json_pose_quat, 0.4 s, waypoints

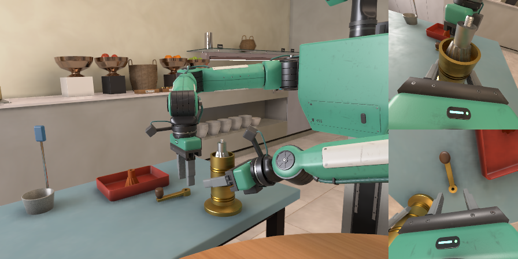R 621 -144 51, 0 0 -100, -10 -100 0, 50. L 590 -40 73, 32 -88 -34, -94 -35 0, 59. Camera 978 510 334, -50 -84 -19, -86 52 -3
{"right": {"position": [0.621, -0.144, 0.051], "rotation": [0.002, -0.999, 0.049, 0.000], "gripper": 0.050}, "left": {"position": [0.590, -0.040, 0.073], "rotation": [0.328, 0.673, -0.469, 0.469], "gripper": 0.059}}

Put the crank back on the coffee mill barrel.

{"right": {"position": [0.622, -0.144, 0.046], "rotation": [0.003, -0.999, 0.045, 0.004], "gripper": 0.047}, "left": {"position": [0.591, -0.041, 0.073], "rotation": [0.328, 0.673, -0.468, 0.469], "gripper": 0.049}}
